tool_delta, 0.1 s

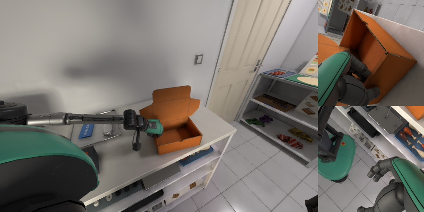R 425 397 45, 6 88 -47, -66 39 64, 60, tips 15 9 124, 24 85 125, 6 85 125, -9 41 66, -22 39 59. L -27 483 421, -7 92 39, -99 0 -17, 4, tips 16 -35 124, 19 -54 126, 4 -55 125, -13 -54 122, -27 -51 109. Base. Head 32 33. Camera 1441, -1 57 83, 100 1 0

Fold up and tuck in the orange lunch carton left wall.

R500500500500500500501t500500500i500501500m500500501r500500500l500500500 L476502512507500514496t503480492i500516493m500502499r500502500l501500501 E499501
